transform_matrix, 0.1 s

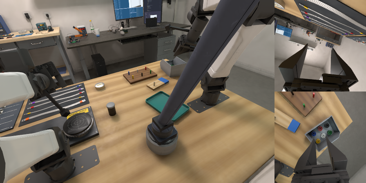R 343 -330 136, 36 9 -93, 81 -53 26, 35. L 354 296 108, 93 -1 -37, -5 99 -15, 75. Camera -192 159 385, 74 -33 -59, -45 -89 -6
right matrix: 0.469 0.805 0.363 0.343 0.841 -0.532 0.093 -0.330 0.268 0.262 -0.927 0.136; gripper: 0.035
left matrix: -0.369 -0.055 0.928 0.354 -0.162 0.987 -0.007 0.296 -0.915 -0.153 -0.373 0.108; gripper: 0.075

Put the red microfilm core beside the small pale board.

right matrix: 0.395 0.901 0.180 0.364 0.910 -0.410 0.055 -0.337 0.123 0.142 -0.982 0.131
